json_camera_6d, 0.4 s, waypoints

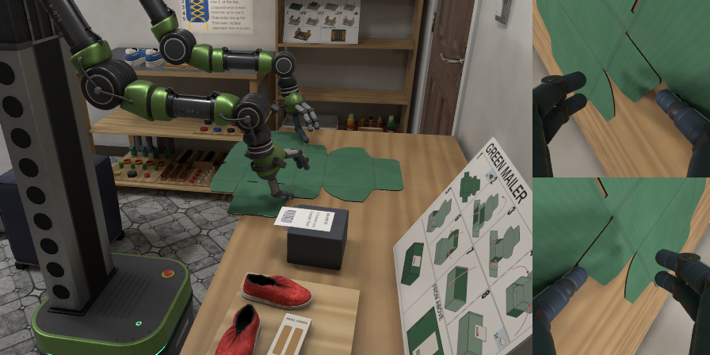R 76 5 1193, 60 39 69, 39 -90 17, 65, tips 0 -42 146, 12 40 146, -12 40 146. L 137 -144 1493, 41 87 -27, -18 37 91, 67, tips 0 43 146, 12 -41 146, -12 -41 146. Base. Camera 1378, -1 -90 -44
{"right": {"position": [0.076, 0.005, 1.193], "rotation": [-0.694, -0.167, 0.700, 0.391, -0.904, 0.172], "gripper": 0.065, "thumb": [0.000, -0.042, 0.146], "index": [0.012, 0.040, 0.146], "middle": [-0.012, 0.040, 0.146]}, "left": {"position": [0.137, -0.144, 1.493], "rotation": [-0.892, 0.326, -0.312, -0.181, 0.374, 0.910], "gripper": 0.067, "thumb": [0.000, 0.043, 0.146], "index": [0.012, -0.041, 0.146], "middle": [-0.012, -0.041, 0.146]}, "base": [0.000, 0.000, 0.000]}

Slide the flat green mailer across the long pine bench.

{"right": {"position": [0.079, 0.009, 1.194], "rotation": [-0.695, -0.172, 0.698, 0.395, -0.903, 0.170], "gripper": 0.066, "thumb": [0.000, -0.043, 0.146], "index": [0.012, 0.041, 0.146], "middle": [-0.012, 0.041, 0.146]}, "left": {"position": [0.140, -0.140, 1.495], "rotation": [-0.893, 0.324, -0.313, -0.183, 0.374, 0.909], "gripper": 0.069, "thumb": [0.000, 0.045, 0.146], "index": [0.012, -0.042, 0.147], "middle": [-0.012, -0.042, 0.147]}, "base": [-0.001, 0.000, -0.001]}
